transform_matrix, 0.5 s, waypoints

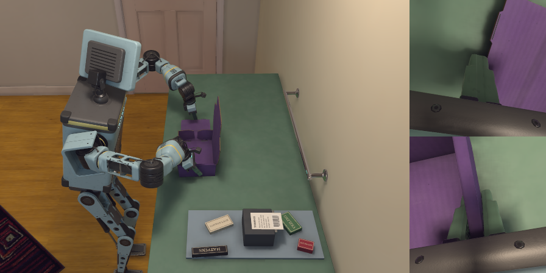R 500 -125 29, 54 -2 -84, 5 -100 5, 12. L 470 316 39, 21 6 -98, 11 -99 -4, 0. Base. Camera 543 -1541 1435, -1 77 -64, 100 0 -1
right matrix: 0.841 0.048 0.539 0.500 0.068 -0.998 -0.017 -0.125 0.536 0.051 -0.842 0.029; gripper: 0.012
left matrix: 0.971 0.107 0.213 0.470 0.096 -0.994 0.060 0.316 0.218 -0.038 -0.975 0.039; gripper: 0.000
base: 0.000 0.000 0.000

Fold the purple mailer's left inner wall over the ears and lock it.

right matrix: 0.832 0.045 0.552 0.501 0.076 -0.997 -0.033 -0.126 0.549 0.069 -0.833 0.016; gripper: 0.009
left matrix: 0.939 0.066 0.337 0.479 0.140 -0.970 -0.200 0.280 0.313 0.235 -0.920 0.073
